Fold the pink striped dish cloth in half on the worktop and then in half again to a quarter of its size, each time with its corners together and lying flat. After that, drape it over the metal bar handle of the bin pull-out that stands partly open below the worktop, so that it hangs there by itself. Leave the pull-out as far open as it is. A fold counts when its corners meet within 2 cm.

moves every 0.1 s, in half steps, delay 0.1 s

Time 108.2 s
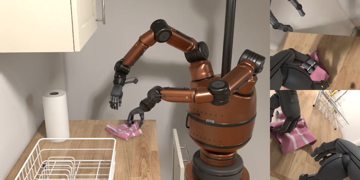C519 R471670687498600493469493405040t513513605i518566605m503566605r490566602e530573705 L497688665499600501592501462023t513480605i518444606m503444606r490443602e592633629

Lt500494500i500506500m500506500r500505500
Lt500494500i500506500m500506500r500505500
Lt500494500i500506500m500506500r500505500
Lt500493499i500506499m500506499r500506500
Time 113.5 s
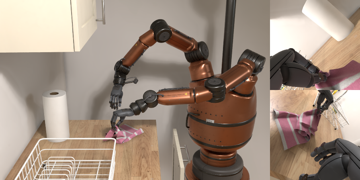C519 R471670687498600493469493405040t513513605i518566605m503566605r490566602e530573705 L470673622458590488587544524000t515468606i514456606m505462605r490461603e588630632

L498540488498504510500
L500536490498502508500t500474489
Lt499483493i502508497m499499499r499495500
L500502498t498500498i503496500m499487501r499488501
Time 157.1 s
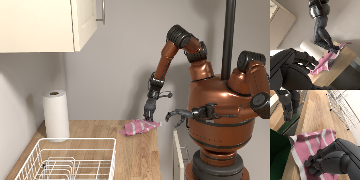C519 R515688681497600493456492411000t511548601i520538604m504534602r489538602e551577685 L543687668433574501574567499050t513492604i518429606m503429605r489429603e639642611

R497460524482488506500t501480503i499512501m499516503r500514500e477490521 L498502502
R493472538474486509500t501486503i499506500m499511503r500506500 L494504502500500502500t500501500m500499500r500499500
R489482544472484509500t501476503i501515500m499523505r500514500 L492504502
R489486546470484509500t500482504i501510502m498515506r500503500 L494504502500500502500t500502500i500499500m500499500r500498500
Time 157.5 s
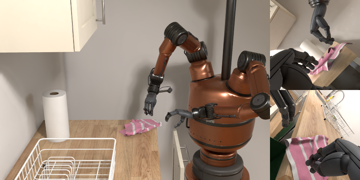C519 R515681686493598480464479409000t512546599i518541604m504535599r489548602e546575689 L542687668433574501574567500051t513492604i518429606m503429605r489428603e639643611

R493490544470484509500t500470505i502520504m498523507r500513500 L494504502498500504500
R493496542470484509500t499477505i502513504m498518508r500502500 L494504500t500502500i500498500m500498500
R491504538470484507500t499466506i501523504m498526509r500510500e425556552 L492504500500500502500e502514506
R491514532470484507500t499490501i499504500m500509502r500501500e426556564 L490506502r500499500e500516506
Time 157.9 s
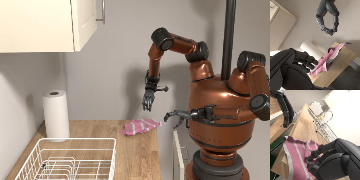C519 R514678695490591459477458412010t513530602i520555606m503549603r489558603e530584698 L541688669431573500573569499054t513494604i518428606m503428605r489427603e638645612

R493524526468484505500t500485501i499512500m501515501r500511500e430562572 L490506504500500502500t500501500e494512506
R495530522468486505500t500498500i499501499m501504500r500502500e438566574 L490504504t500501500i500499500m500499500
R495536520468486505500t501488500i499512499m500513499r500512500e448572571 L490506504500500502500
R494540516470488505500t501498500i499502499m500503499r500503499e460572565 L488506504t500501500r500499500
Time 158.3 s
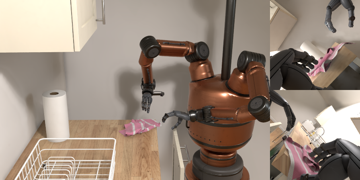C519 R512683700492578438489438422040t511513604i519566607m503565606r489565603e515598713 L539689669430572500572570499056t513495604i518426606m503426605r489426603e637647613

R496536512476490503500t501491500i499509499m500510499r500510499e473560551 L490504504500500502500
R496526508482492500500t501494501e483546540 L494502502
R498512504490496500500 L498502500
L500500500
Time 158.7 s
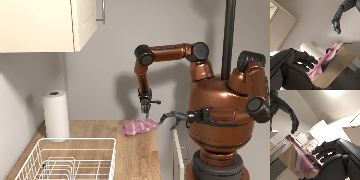C519 R512690702497565424497424435056t512505604i518573605m503574605r489574602e509611725 L536690670430571500571570499057t513496604i518426606m503426605r489425603e636649614

hold
hold
R502506496488500500500e495518522 L490498500500500508500t500499500r500501500e500500498
R502512492476500501500e489538544 L482496498500500516500t500494500i500502500m500502500r500503500e504526514
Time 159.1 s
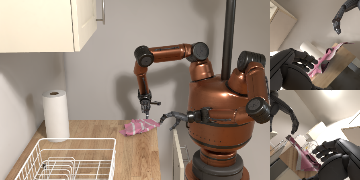C519 R512690702497563423497423437060t513503605i518575605m503576605r489576602e509612726 L536690670429570500570571499057t513496604i518426606m503426605r489425603e636649614

R500512486470500503500e489544550 L476498499500500518500t500497500i500503500m500503500
R499510478470500503500e495546540 L474498499500500518500t500494500m500502500r500503500
R501506472480500501500e497530532 L474498499498500514500t500499500i500502500m500502500
R501502470488500500500e497510526 L476498499498500508500t500494500i500502500m500502500r500502500
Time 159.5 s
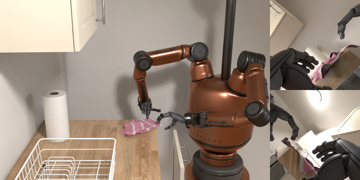C519 R512692699496547412498412453060t513503605i518575605m503576605r489576602e507621735 L531690670421562501562579500051t513492604i518428606m503428605r489428603e636655618

R499500470494500500500e497502522 L478500501500500504500t500501500
R499496472496500500500t500503500i500498500m500497501r500497500e498502516 L480498501500500504500t500494500i500502500m500502500r500503500
R500490484496500500500t500504500i500496500m501498500e498494514 L486498500t499500500i500503500m500503500
R500484498i500495500m500495500r500495500e496488518 L490496500t500494500m500502500r500504500
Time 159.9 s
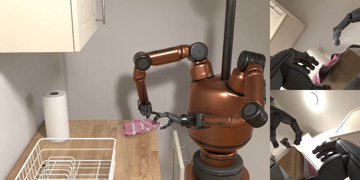C519 R512692692496541409498409459058t513504605i518574605m503574605r489575602e506622740 L526689670418558500558582499044t513487605i518431606m503430605r489431603e633657620

R500480506t500504500m500496500e495480524 Lt500499500i500504500m500504500
R500480508t500504500i500497500m500498500r500494500e497480520 L500494502t500495500m500502500r500505500
R500480508i500497500m500496500r500496500e497478520 L502492500t500499500i500504500m500504500r500503500
R500482506t500503500i500497500e498484516 L502492500t500494499i500504499m500502499r500505499
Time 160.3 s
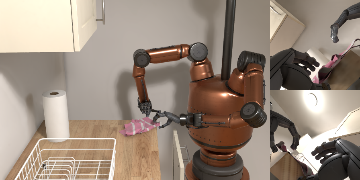C519 R512689693496541409498409459050t513508605i518570605m503571605r489570602e505619744 L525689670418558500558582499038t513485605i518434606m503434605r489434603e631657620

R502490504t500506500i500496500r500496500e498488514 Lt500501500i500501500m500501500r500502499
Rt499502500i500499500r500500501e500496504 Lm500501500r500499500
Rt500506499i500495500m500497500r500495500 Li500499500r500498500
Rt500499500i500501500m500499500r500502500 L500498500
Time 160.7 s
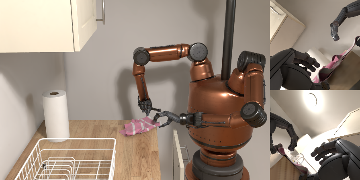C519 R512686693496541409498409459042t513513605i518566605m503567605r489566602e505617747 L525687670418558500558582499035t513484604i518436606m503436605r489437602e632657619

Rt500498500
R500498500m500501500
hold
hold
R500494500t500501500i500499500m500499500r500498500 L500494500
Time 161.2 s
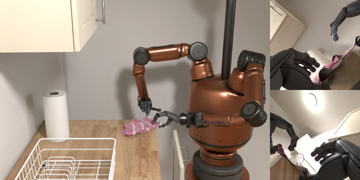C519 R512686693496541409498409459042t513512605i518567605m503567605r489568602e505617746 L525688670418558500558582499035t512484605i518437605m503436605r489436602e632656620

R500490502m501500500r500495500e498490518 L500488500
R500488500t500507499i500497500m500498500r500494500e499488522 L500484500
R500486498t500504500i500496500m500496500r500497500e498486518 L498482500t500498500r500504500
R500486494t500506500m500498500r500497500e500490514 L496482500t500499500i500501500m500501500r500501500
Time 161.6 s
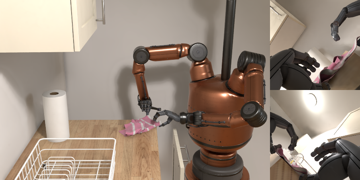C519 R512685694496541409498409459041t513513605i518566605m504566605r489565602e505615749 L525686670418558500558582499035t512484605i518437605m503436605r489436602e631656619

R500492494t500502500i500496500m500496500e500496510 L494488500r500504500
R498494492t500503500i500498500m500499500r500496500e500498502 L494492500t500494499i500503500m500502500r500504500
R498500492t500509498i500495499m500497499r500496500e500502500 L494500500t500496500i500504500m500505500r500503500
R500502492t500501500i500499500m500499500r500496500 L494502500i500504500
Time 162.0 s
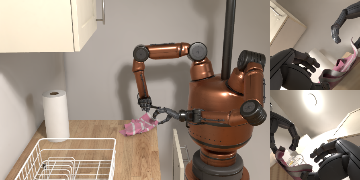C519 R511683692496541409498409459031t513518604i518561605m503562605r489560602e505613751 L524683670418558500558582499032t513482604i518438605m503437605r489440602e630654618

R500504496t500505499i500496500m500498500r500497500 L496502500t500497500m500501500r500503500
R500504498t500501501m500497501 L498502502t500497500i500504500m500504500
R500504500i500496500m500496500r500496500 L500504502t500496500i500502500m500502500r500504500
R500504500t500502501i500496500m500495500r500497500 L502504500t501491498i500505499m500504499r500504500
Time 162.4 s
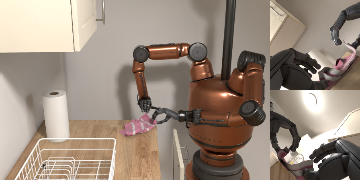C519 R511684691496541409498409459023t513524604i518557605m504560605r489556602e505614751 L523684670418558500558582499024t513478604i518442605m503441605r489444602e629654619

R500506502t500503500i500496500m500495500r500495500 L504504498t500496500i500504500m500505500r500505500
R502506504t500504500i500496500m500495500r500496500 L504504500t500497500r500505500
R502506504t500505500i500496500m500495500r500495500 L506506500i500503501m500504501r500505500
R500506504i500496500m500495500r500495500 L506506500t499498500i500504500m500505500r500505500
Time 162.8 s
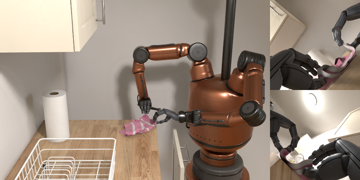C519 R511685691496541409498409459016t513526605i518553605m504555605r489552602e505615751 L523685670418558500558582499013t513472604i518446605m503446605r489448602e630655619

R500506504t500505500i500496500m500495500r500495500 L504506500t499497500i500505500m500505500r500505500
R500504502t499505500i500495500m500495500r500495500 Li500506500m500506500r500505500
Rt499505500i500495500m500495500r500495500 Lt500497501i500505500m500505500r500505500
Rt500505500i500495500m500495500r500495500 L502500500t500497501i500506500m500506500r500505500
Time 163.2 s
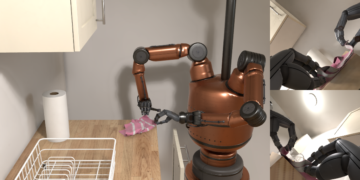C519 R511686692496541409498409459005t513531605i518549605m504549605r489546602e505617751 L524686670418558500558582499006t512470604i518451605m503452605r489454602e631655619

Rt500506500i500495500m500495500r500494500 Lt500496500i500506499m500506499r500505500
Rt500507499i500494499m500494499 Lt500494500i500507499m500506500
Ri500493498m500494499 Lt500492499i500506498
Rt501509497i499494498m500497498 Lt501490497i499506498m501504498
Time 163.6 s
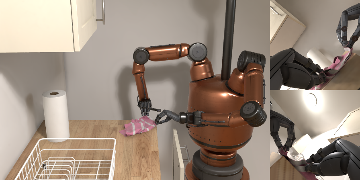C519 R511686692496541409498409459000t512534606i518544606m503544606r489539603e505617751 L524686670418558500558582499000t512469606i518456606m503458606r489461602e631656619

Rt502517494i499491496m500495497 Lt502480493i498510496m501508496
Rt503525490i498487495m501493496 Lt503473489i497514494m501509495
Rt503525490
Ri499487494
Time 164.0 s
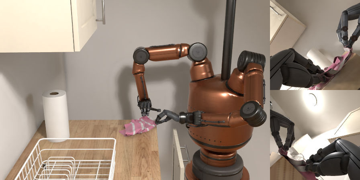C519 R511686692496541409498409459000t512535605i518543606m503543606r489538602e505617751 L524686670418558500558582499000t512468606i518458605m503460606r489461602e631656619

Li496514494
hold
Ri502484494
hold
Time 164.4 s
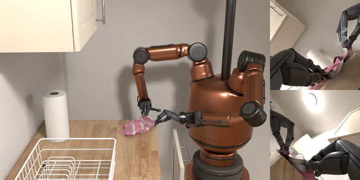C519 R511686692496541409498409459000t512536605i514545606m504543606r489538602e505617751 L524686670418558500558582499000t511463605i519458605m503464604r489461602e631656619

Rm500492496
Rt501523490m500492496
hold
Rm501492496
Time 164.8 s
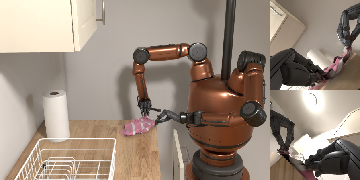C519 R511686692496541409498409459000t513538605i520541605m503542606r489538602e505617751 L524686670418558500558582499000t510463604i518457606m503463604r489461602e631656619

Rt503523490
hold
hold
hold
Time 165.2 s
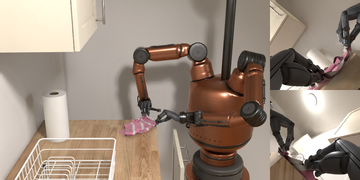C519 R511686692496541409498409459000t512538605i520540605m502542606r489538602e505617751 L524686670418558500558582499000t510464605i518457606m503464604r489461602e631656619

hold
hold
hold
hold
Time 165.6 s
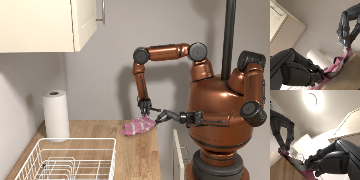C519 R511686692496541409498409459000t512539605i520540605m502542606r489538602e505617751 L524686670418558500558582499000t511463605i518455606m503464604r489461602e631656619

hold
hold
hold
hold
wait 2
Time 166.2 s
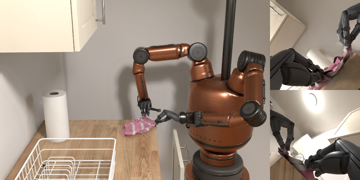C519 R511686692496541409498409459000t512539605i520540605m502542606r489538602e505617751 L524686670418558500558582499000t511463605i518455606m503464604r489461602e631656619

hold
R494482496510500496500 L498482496506500496500
R486464490520500489500 L496466492512500492500
R482456488524500485500 L494458490514500488500
R482456488524498485500 L494456488514500488500
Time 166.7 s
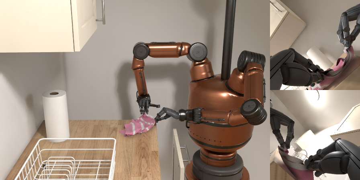C519 R509682691498549413493413451000t512539605i520540605m502542606r489538602e505609750 L524682668421561504561579504000t512464605i518455606m503464604r489461602e630652617

R480452487524498485500 L492452486514500488500
R480448483522498483500 L488448484516500486500e487442478
R479444481520500483500 L486442482516500484500e485432478
R477442481518500484500 L483440480516500484500
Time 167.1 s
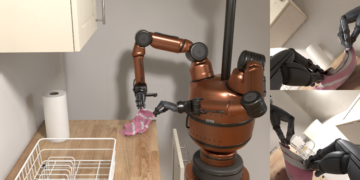C519 R505672688506563422484424437000t512539605i520540605m502542606r489538602e508590747 L521671665428568511569571512000t512463605i518455606m503465604r489461602e628641612

R475440479516500484500 L483440480516500484500
R475440479516500484500 L481438480516500484500
R477438481516500484500m502492496 L483438480516500484500
R477436481516500484500 L483438480516498484500
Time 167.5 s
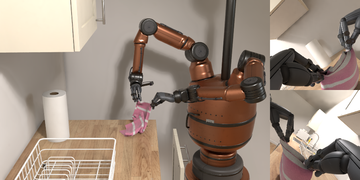C519 R499659683514571431475435428000t512539605i520540605m502542606r489538602e515574745 L518658661437575519578560519000t512463605i518455606m503465604r489461602e624623609

R480436483514500486500 L486434482514500486500e496410502
R482436484512500488500 L486432484512500488500
R484434486512500490500 L488432486512500488500
R486432486510500490500 L488432488510500490500
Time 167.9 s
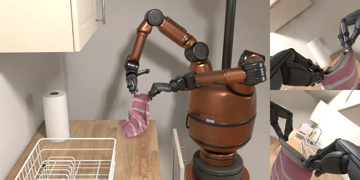C519 R495645680522575438468445422000t512539605i520540605m503542606r489538602e523562746 L515645658445579527583549525000t512464605i518455606m503465604r489461602e623602609

R488430488510500490500 L490432490508500492500
R488430488508498492500 L490432490508500492500
R488434490508500494500 L492432490508500492500e507418532
R490438492506500494500 L494436492508500494500
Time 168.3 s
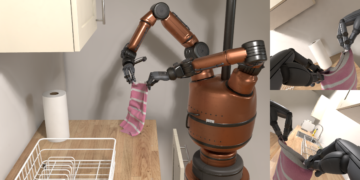C519 R492630677527578443465453419000t512539605i520540605m503542606r489538602e531553747 L512630656451581532587541528000t512464605i518455606m503465604r489461602e623582614

R494438494506500494500 L496438494506500494500
R496442496504500494500 L496442496504500494500
R498444498504500496500 L498442500
R500446498 L500446500502500498500
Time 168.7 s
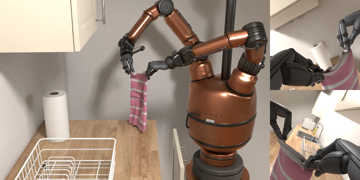C519 R491618676531578446463458417000t512539605i520540605m503542606r489538602e537548749 L511617655455582536588536530000t512464605i518455606m503465604r489461602e625566623

R502450500502500498500 L500450500502500498500
R500456500 L500456500502500498500
R500474500 L500472500
R500492500
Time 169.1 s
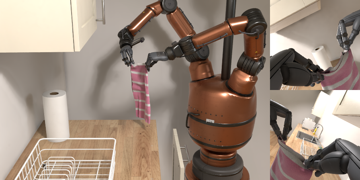C519 R491607676532579447463459417000t512539605i520540605m503542606r489538602e542545751 L511607655456582537589535530000t512464605i518455606m503465604r489461602e626553634

hold
hold
hold
hold
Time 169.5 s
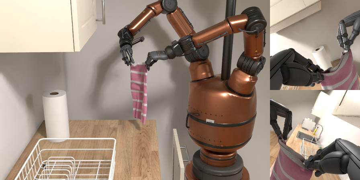C519 R491607676532579447463459417000t512539605i520540605m503542606r489538602e542544751 L511607655456582537589534530000t512464605i518455606m503465604r489461602e626552636

hold
hold
hold
hold
